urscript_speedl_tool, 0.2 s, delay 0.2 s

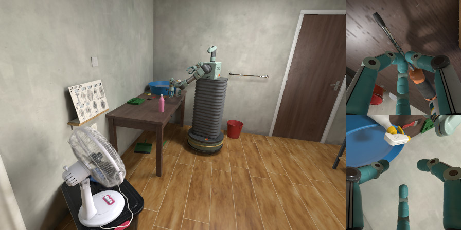R 265 339 2882, -79 55 -26, -39 -79 -48, 51, tips 0 -34 147, 29 17 147, -29 17 147. L 1 679 2602, 0 100 0, -91 0 41, 0, tips 0 12 145, 5 -3 143, -4 -3 145. Base. Camera 1443, 1 35 94, 100 -4 0

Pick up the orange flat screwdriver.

speedl(in_tool([0.000, 0.000, 0.000, 0.00, 0.00, 0.00]), a=5) # right
rq_move(161) # right
set_thumb([0.000, 0.000, 0.000]) # right
set_index([0.000, 0.000, 0.000]) # right
set_middle([0.000, 0.000, 0.000]) # right
speedl(in_tool([0.000, 0.000, 0.000, 0.00, 0.00, 0.00]), a=5) # left
rq_move(184) # left
set_thumb([0.000, 0.000, 0.000]) # left
set_index([0.000, 0.000, 0.000]) # left
set_middle([0.000, 0.000, 0.000]) # left
set_base([0.000, 0.000, 0.00])
